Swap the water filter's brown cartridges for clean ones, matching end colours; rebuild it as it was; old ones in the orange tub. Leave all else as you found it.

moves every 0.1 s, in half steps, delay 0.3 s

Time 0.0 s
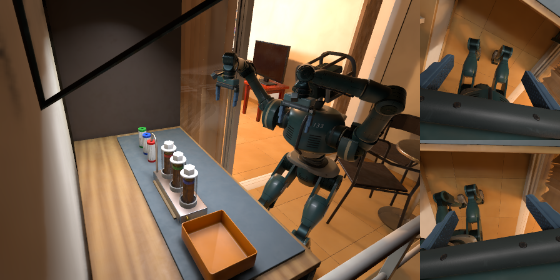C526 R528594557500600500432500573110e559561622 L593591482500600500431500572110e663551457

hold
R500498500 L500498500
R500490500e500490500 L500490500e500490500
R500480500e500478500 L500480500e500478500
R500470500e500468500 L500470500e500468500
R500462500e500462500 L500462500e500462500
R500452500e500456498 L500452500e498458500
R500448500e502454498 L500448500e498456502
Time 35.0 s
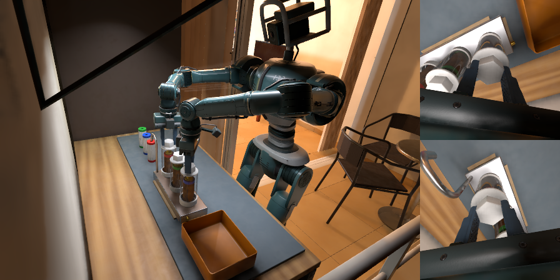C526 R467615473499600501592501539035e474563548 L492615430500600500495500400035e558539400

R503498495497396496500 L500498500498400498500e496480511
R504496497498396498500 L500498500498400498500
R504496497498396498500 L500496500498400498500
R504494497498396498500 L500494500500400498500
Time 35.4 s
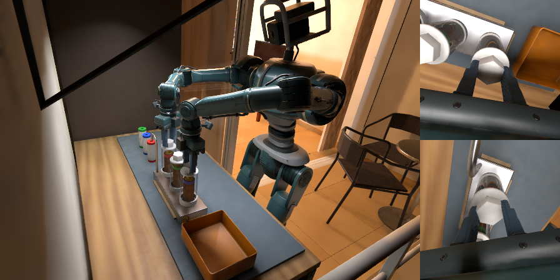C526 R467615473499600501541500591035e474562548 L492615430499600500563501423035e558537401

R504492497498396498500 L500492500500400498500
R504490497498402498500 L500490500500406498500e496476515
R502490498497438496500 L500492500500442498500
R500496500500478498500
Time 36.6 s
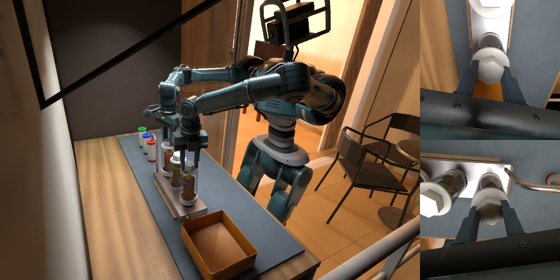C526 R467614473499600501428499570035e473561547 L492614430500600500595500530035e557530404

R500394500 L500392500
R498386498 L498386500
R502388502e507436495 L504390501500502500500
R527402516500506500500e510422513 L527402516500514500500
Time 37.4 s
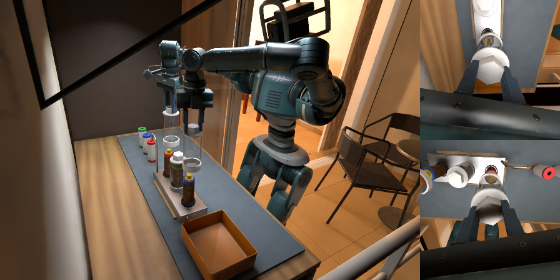C526 R471577474500600500430500572035e475542547 L496577432500600500597500523035e565516406

R572564545502528498500 L572564543500558498500
R552592532502528498500 L552592532502558498500
R534602521500528498500 L534602521502556500500
R523610515500528498500 L522610513502558500500e475544486
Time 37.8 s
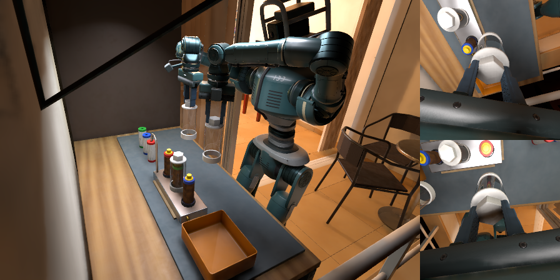C526 R490579487499600500447500585035e475536559 L515580444500600499598500480035e575513401

R516614510500526500500 L516612510500558500500
R509610505500526500500 L509608507500556500500
R507606503500526500500 L505606503500554500500
R502592502500522500500 L502592502500548500500
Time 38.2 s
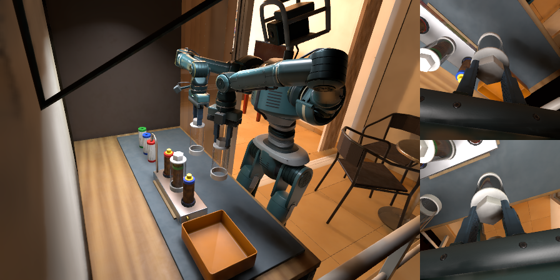C526 R495599490500600500463500593035e474544562 L520600447500600500584500445035e573520398

R500572502500516500500 L502572500500536500500
R500548502500510500500 L500548500500518500500
R502530500 L500530502
R500514500 L500514500
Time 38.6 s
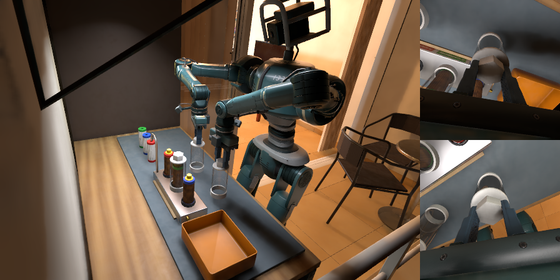C526 R496622490500600500480500598035e473557561 L521622447500600500556500417035e564534396

R500504500
hold
hold
R500502500500500498521 L500502500500500500521
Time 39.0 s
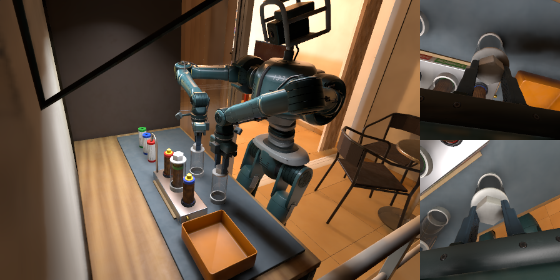C526 R496626490500600500482500598035e473559561 L521626447500600500554500416035e563536397

hold
hold
hold
hold
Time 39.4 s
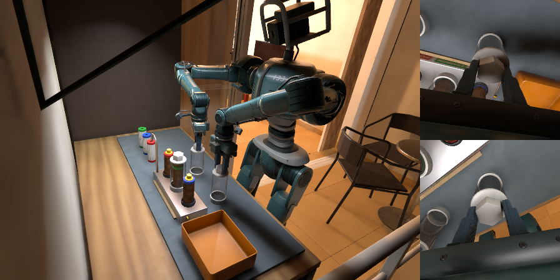C526 R496627490500600500482500598045e473559561 L521626447500600500554500416042e563536396

hold
R498494500 L500498500
R498466500 L500488500
R497436505 L500476500
R487416520 L500466500
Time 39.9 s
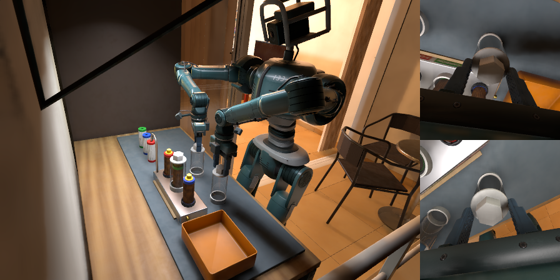C526 R496627490500600500482500598056e473559561 L521627447500600500554500416056e563536396

R476412540 L500460500500504500500
R460434565 L494456501500520500500e511474502
R449462585 L490452502500542500500
R442486594 L484452503500568500500
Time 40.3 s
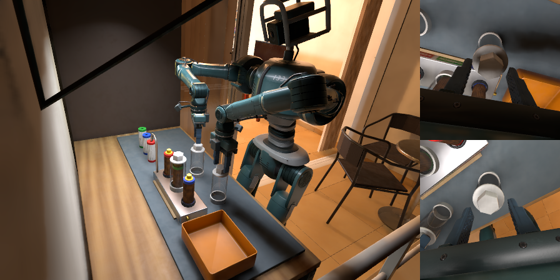C526 R495615492500600500482500598056e473554564 L521622447500600500554500416056e565534396

R442496593 L478456502500586498500
R452500579 L468462501500594498500
R463500561502500502500 L460468504500596500500
R479500534 L456474505500596500500
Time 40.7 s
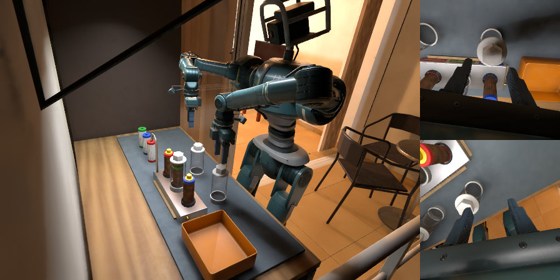C526 R485605509501600499482501598056e478551584 L519612448500600500527500404056e567530396

L454482505500594500500e474508516
L450488504502594500500e471510519
L448494506502594500500
L448496506500596500500
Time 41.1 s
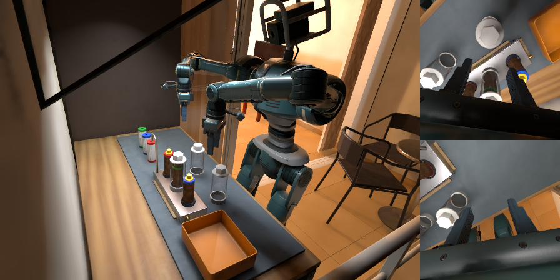C526 R477605522500600500482500598056e484552597 L511605448500600500459500409056e563531398

R500502500 L448498504500596502500
L448500504500594502500
L448502506500596500500
L450500506500594500500
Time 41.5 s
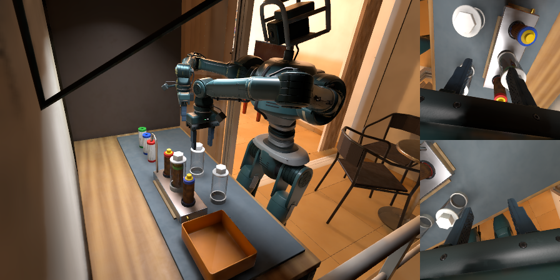C526 R477605522500600500482500598056e484552597 L500603450501600500410501457056e557535402

L454500505500594502500
L460500504500594502500e478510524
L464500504500592500500
L470500503500580500500
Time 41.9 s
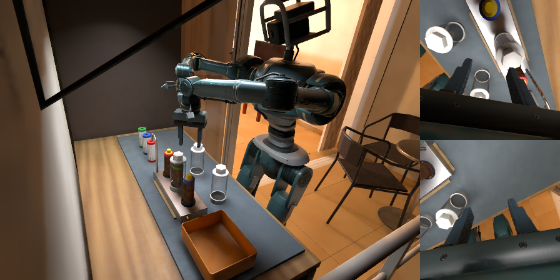C526 R477605522500600500482500598056e484552597 L488603451500600500406500534056e549541409

L476502502500558500500
L486500500500532500500
hold
hold
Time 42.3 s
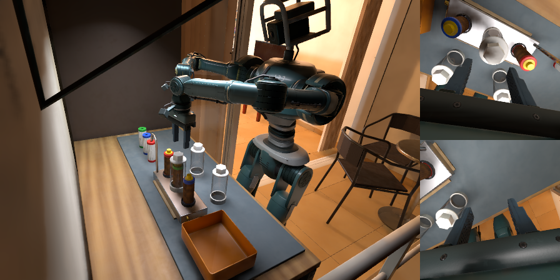C526 R477605522500600500482500598056e484552597 L482603452500600500439500579056e545542412

hold
L502524498500500502493
L504546497
L504556497
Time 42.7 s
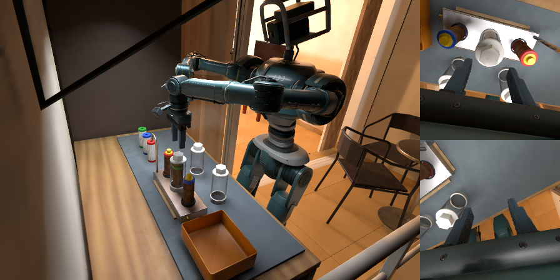C526 R477605522500600500482500598056e484552597 L480603452500600500451500587056e544543414

L502552500500498500500
L502542500
L500528500
L498512500
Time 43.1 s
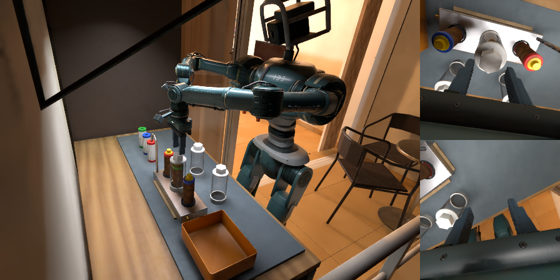C526 R477605522500600500482500598056e484552597 L480611451500600500451500587049e544547413

hold
L500500500
L502500500500500500460
L500500500500500500460
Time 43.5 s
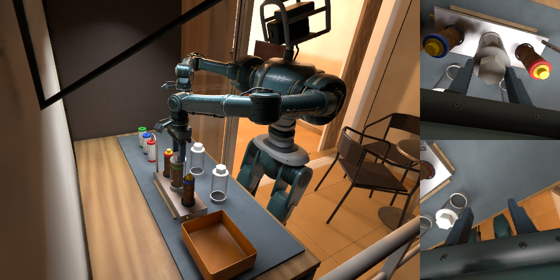C526 R477605522500600500482500598056e484552597 L480617451500600500450500587049e544550413

L500500500500500500460
L502500498500500500464
hold
hold
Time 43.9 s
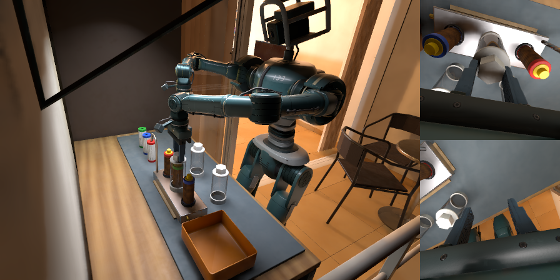C526 R477605522500600500482500598056e484552597 L480617452500600500450500587036e544550413

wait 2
L500500498500456500500
L500500498500412500500
L500500498500390500500e500488502
L502500498500388500500
L502500498500390500500
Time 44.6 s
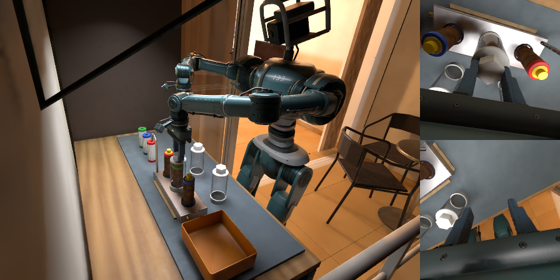C526 R477605522500600500482500598056e484552597 L480617452500600500441500581035e544550413

L502500498500388500500
L502500498500390498500
L504500497500388498500
L504500497500390498500e499486504
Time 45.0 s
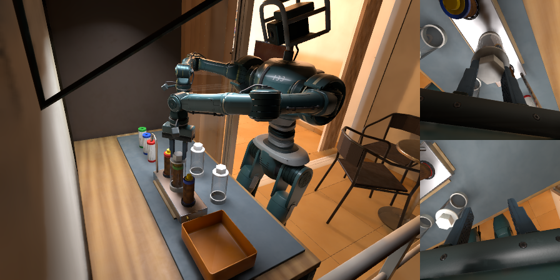C526 R477605522500600500482500598056e484552597 L480617452499600500401499514035e544548413

L504500497500392498500
L506500497500390498500
L506500497500390498500
L506500499500390498500
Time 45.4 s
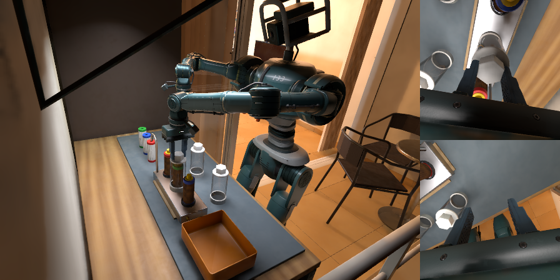C526 R477605522500600500482500598056e484552597 L480617452499600500428500431035e543546414

L506500499500390498500
L506500499500390498500
L506500501500388498500e501482506
L506500501500390500500
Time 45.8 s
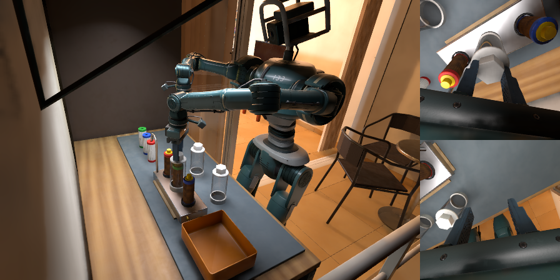C526 R477605522500600500482500598056e484552597 L479617452499600500489500401035e543544415

L506500501500390500500
L505500503500392500500
L505500503500390500500
L505500503500390500500
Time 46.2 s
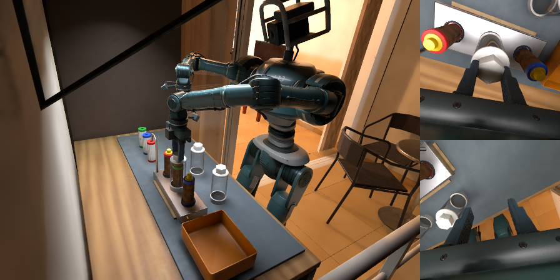C526 R477605522500600500482500598056e484552597 L480617451499600500564500424035e543541416

L505500503500392500500
L503500504500390500500e498480512
L503500504500398500500
L503500504500436500500
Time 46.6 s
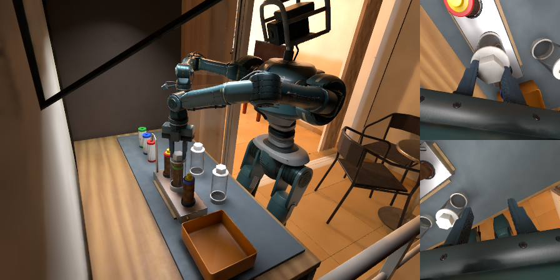C526 R477605522500600500482500598056e484552597 L480617451500600500600500492035e543539417

L501500504500476500500
hold
hold
L500500502500500500514
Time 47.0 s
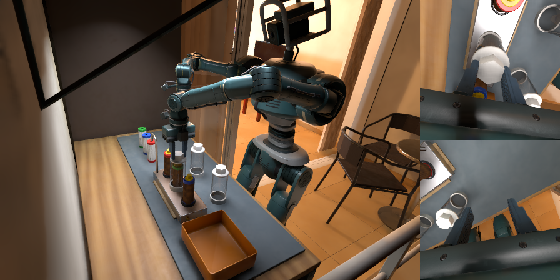C526 R477605522500600500482500598056e484552597 L480617451500600500583500556035e543535419

hold
L500500502
hold
L500500500500508500500
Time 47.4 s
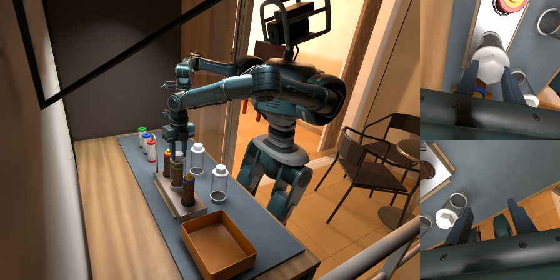C526 R477605522500600500482500598056e484552597 L480617451500600500581500558038e543535419

L500500500500546500500
L500500500500586500500
L500500500500604500500
L500500500500608500500
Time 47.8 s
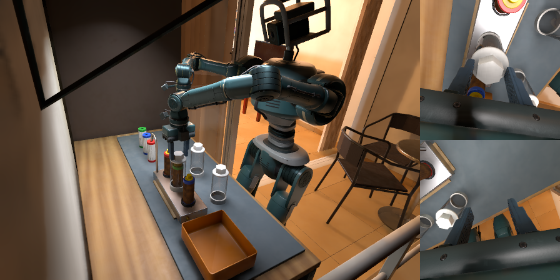C526 R477605522500600500482500598056e484552597 L480617452500600500583500556049e543535419

L500500500500608500500
L500500500500610500500
L498500500500608500500
L500502498500610500500
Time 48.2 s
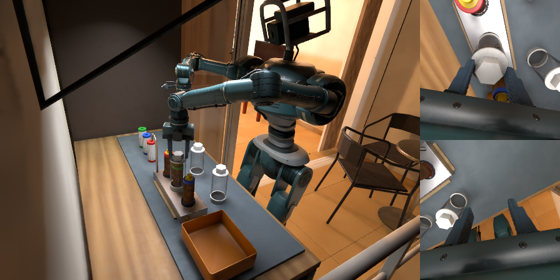C526 R477605522500600500482500598056e484552597 L480616452500600500599500490049e543539417

L500500498500608500500
L500500500500610500500e500506498
L500500500500608500500
L498500502500610500500
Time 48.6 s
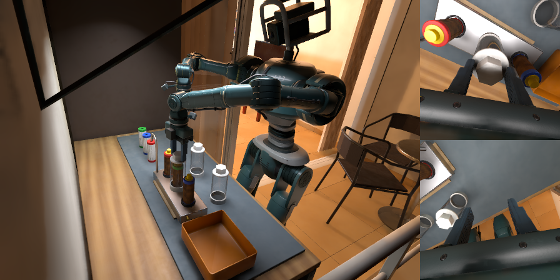C526 R477605522500600500482500598056e484552597 L480617452500600500562500421049e543542416

L500500500500610500500
L500500500500610500500
L500500500500610500500
L500500500500608500500
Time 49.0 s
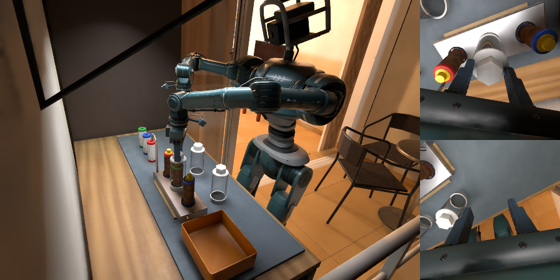C526 R477605522500600500482500598056e484552597 L480617452500600500486500401049e543544415

L500500500500610500500
L500500500500608498500
L500500500500610498500
L500500500500610500500
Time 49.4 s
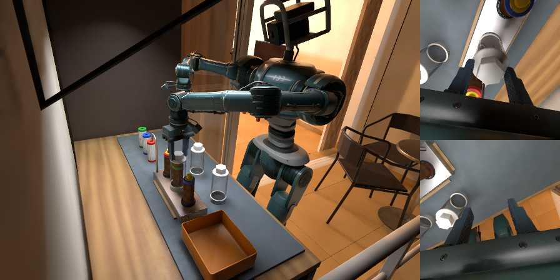C526 R477605522500600500482500598056e484552597 L480616452499600500419499442049e544547414

L500502500500608500500e502504498
L500500500502610500500
L500500500500610500500
L500500500500608500500
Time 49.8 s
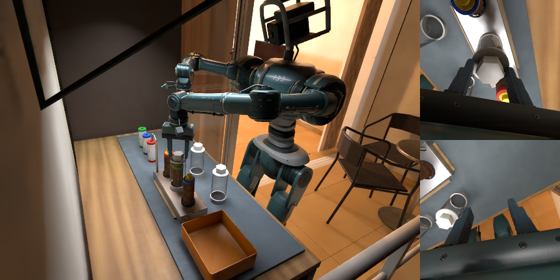C526 R477605522500600500482500598056e484552597 L480616451500600500402500518049e544549413

L500500500500608500500
L500500500500600500500
L500500500500564500500
L500500500500524498500
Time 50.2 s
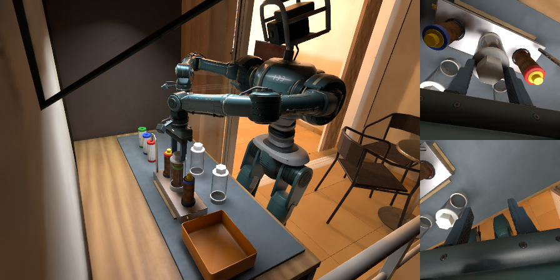C526 R477605522500600500482500598056e484552597 L480617452500600500446500584049e544550413

hold
L500500502500500500460
L500500500500500500460
L500500498500500500460
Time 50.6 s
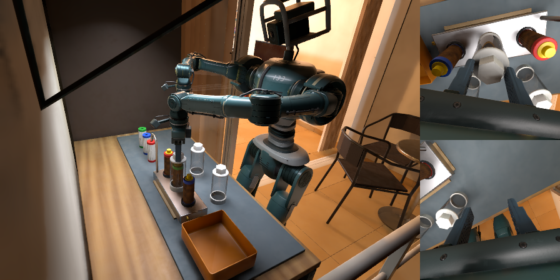C526 R477605522500600500482500598056e484552597 L480616451500600500491500600049e544551413

L500500500500500500463
L500500500500492500500
L500500500500454500500
L500500500500414500500e500486502
